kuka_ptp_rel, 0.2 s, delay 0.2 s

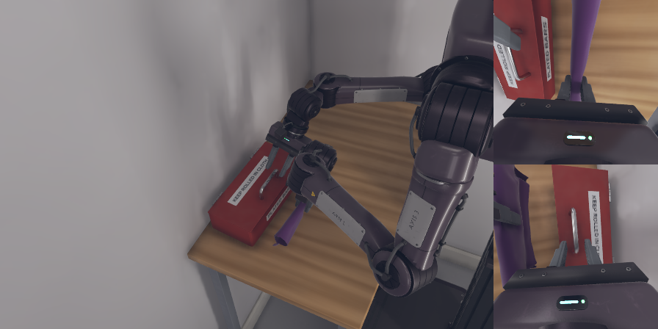R joints 14 -1 -23 80 -45 -61 -21, 510 56 132, 26 41 -88, 97 -6 26, 34. L joints 0 21 -24 105 -64 -75 -1, 395 123 107, 22 -1 -97, -97 5 -22, 17. Torso joints 945. Base. Camera 29 834 1130, 41 -55 -73, -86 -49 -11

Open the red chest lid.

R: PTP_REL {A1 0.48, A2 -0.11, A3 -0.64, A4 -1.28, A5 1.06, A6 0.71, A7 -0.36}
L: GRIP(8.5)
